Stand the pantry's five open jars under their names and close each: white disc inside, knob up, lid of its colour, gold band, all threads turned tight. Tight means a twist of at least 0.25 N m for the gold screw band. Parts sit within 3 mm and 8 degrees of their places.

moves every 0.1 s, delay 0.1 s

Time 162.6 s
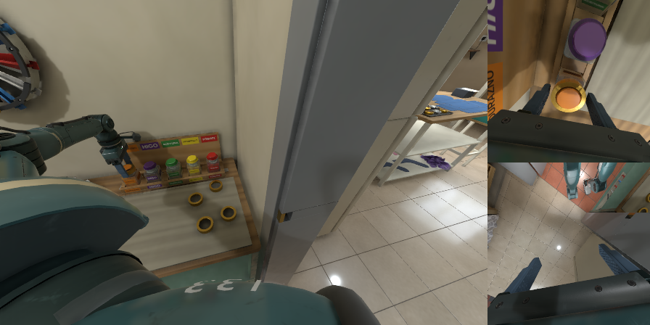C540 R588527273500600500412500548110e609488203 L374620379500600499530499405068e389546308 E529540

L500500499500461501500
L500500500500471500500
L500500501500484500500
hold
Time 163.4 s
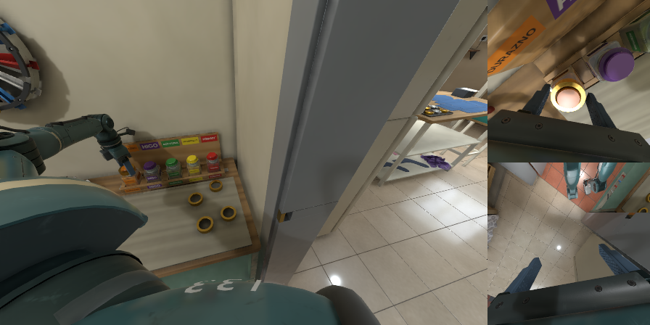C540 R588527273500600500412500548110e609488203 L374620380500600500582500443067e389546308 E529540

L500500500500501500460
L500500500500501500490
L500500500500502500490
L500501500500511500490
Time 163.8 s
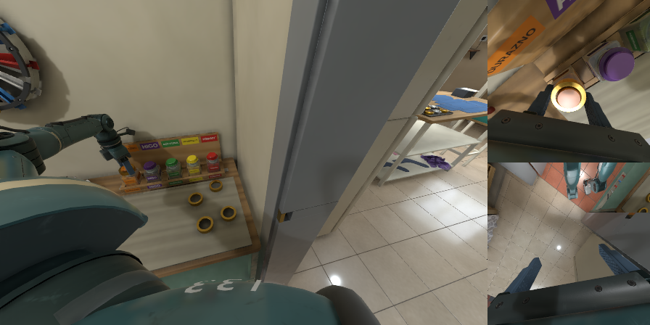C540 R588527273500600500412500548110e609488203 L374619379500600500581500442058e389546308 E529540

L500501500500523500500
L500501500500537500500
L500501500500548499500
L500501500500553499500
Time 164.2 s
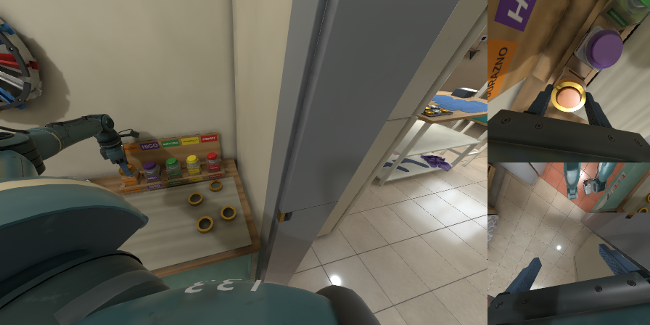C540 R588527273500600500412500548110e609488203 L374620379500600500558500418058e388546308 E529540

L500501500500553499500
L500501501500553499500
L500501501500554499500
L500501501500554500500
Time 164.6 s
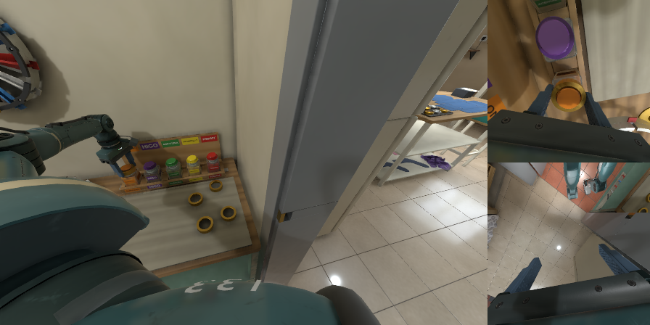C540 R588527273500600500412500548110e609488204 L374620379500600500471500404058e388546308 E529540

L500501501500553500500
L500501500500553499500
L500501500500554499500
L501501501499554499500
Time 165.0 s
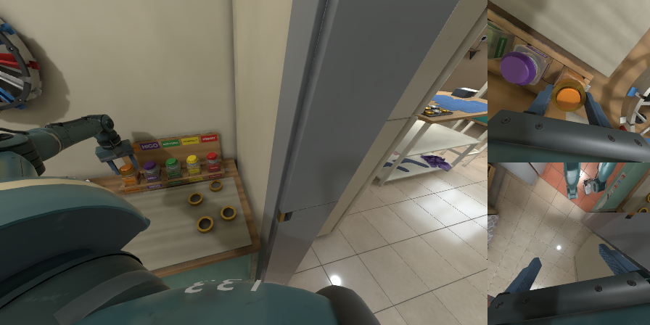C540 R588527273500600500412500548110e609488203 L374620379500600500416500446058e388547308 E529540

L501501501499554499500
L501501500500553499500
L501502500500553499500
L501501500500554500500
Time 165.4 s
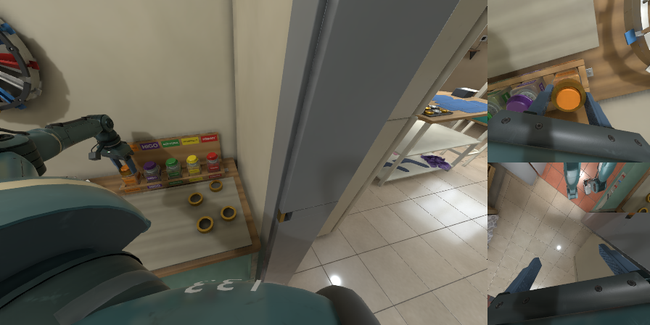C540 R588527273500600500412500548110e609488203 L374620379500600500406500534058e388547308 E529540

L501501500499554500500e501498502
L501502500499554499500
L501502500499553499500
L501502500499553499500
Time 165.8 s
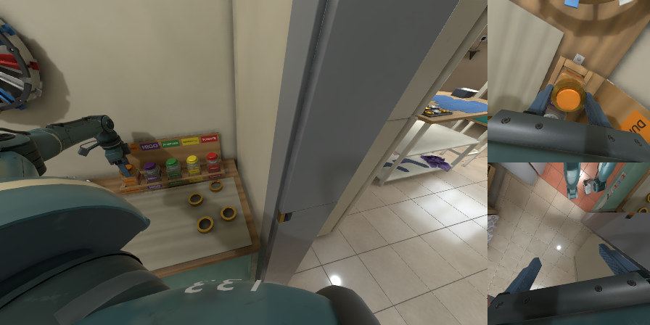C540 R588527273500600500412500548110e609488203 L374620380500600500461500592058e389547308 E529540

L501502500499554499500
L501502500499554500500
L501502500500552500500
L501502500500542500500
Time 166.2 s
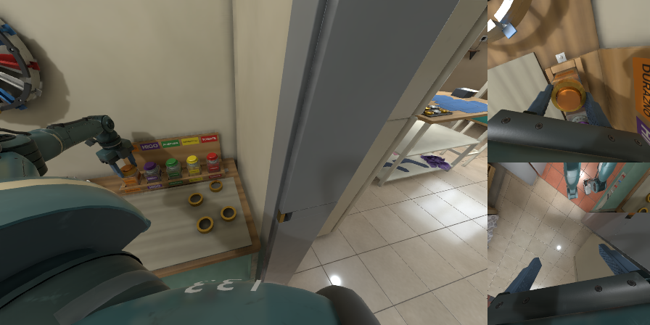C540 R588527273500600500412500548110e609488203 L374621380500600500540500592058e389547308 E529540

L501501500499530500500
L501501500499521500500
L500501500499513499500
L500501500500507499500
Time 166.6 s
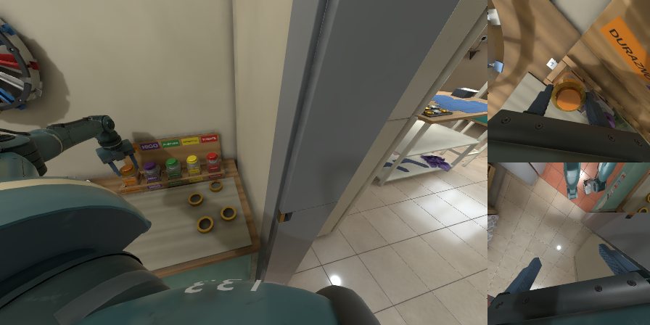C540 R588527273500600500412500548110e609488203 L374621380500600500574500567058e389547308 E529540

L501501500500503500500
hold
hold
L501501500500502500515
hold
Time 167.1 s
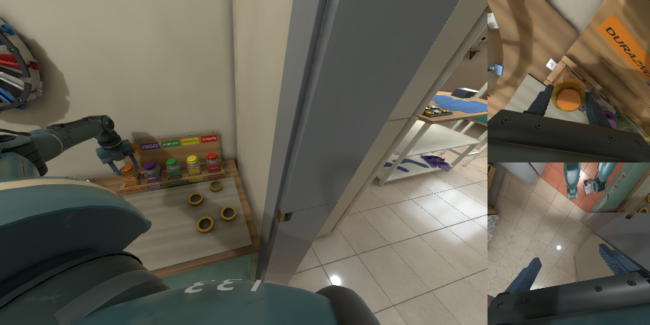C540 R588527273500600500412500548110e609488203 L374621380500600500576500566058e389547308 E529540

hold
hold
L499498499500499500500
L502487499500495500500
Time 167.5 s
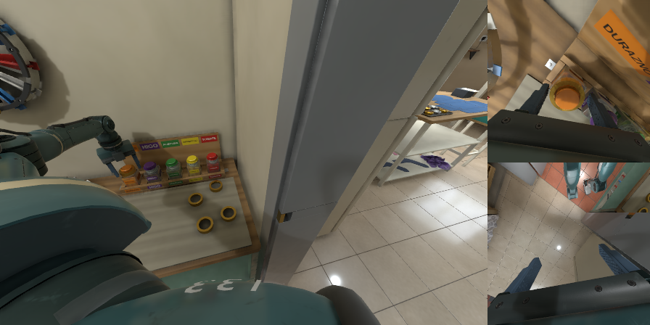C540 R588527273500600500412500548110e609488203 L374621380501600500577500564073e389547308 E529540

L507475498500490500500
L517473494500481501500
L529480491500473501500
L540491487500465500500
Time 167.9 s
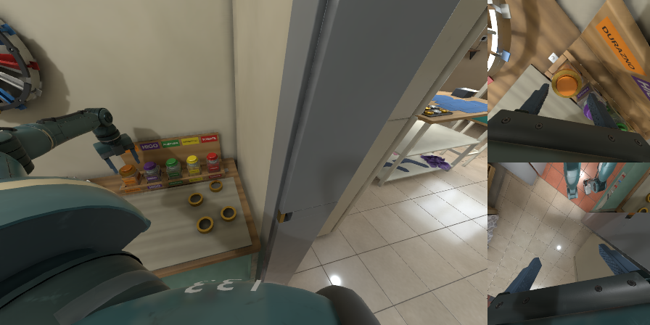C540 R588527273500600500412500548110e609488203 L378612378500600500565500576073e386543304 E529540

L549500484500460500500
L553506483500458500500
L554509483500456500500
L554509483500456500500
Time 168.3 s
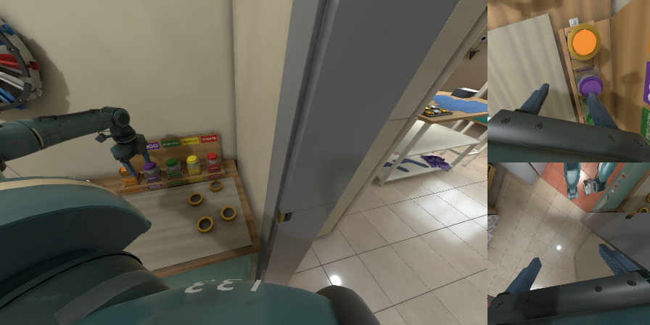C540 R588527273500600500412500548110e609488203 L399611372500600500513500599073e383539300 E529540

L555509483500456500500
L553509484500457500500
L553509483501456500500
L553512483501456500500
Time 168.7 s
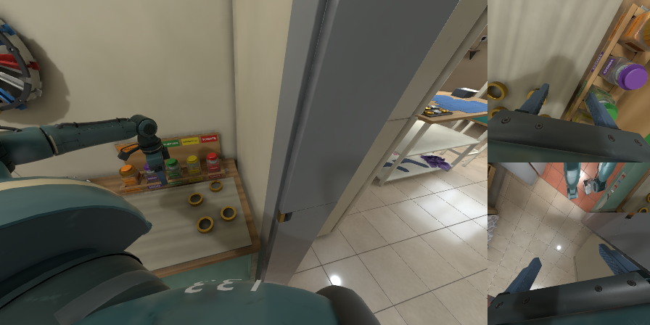C540 R588527273500600500412500548110e609488203 L423615364499600500450500586073e384541302 E529540

L550516484500457500500e513515518
L541525487500460500500
L530531492501464500500
L516530494500475499500
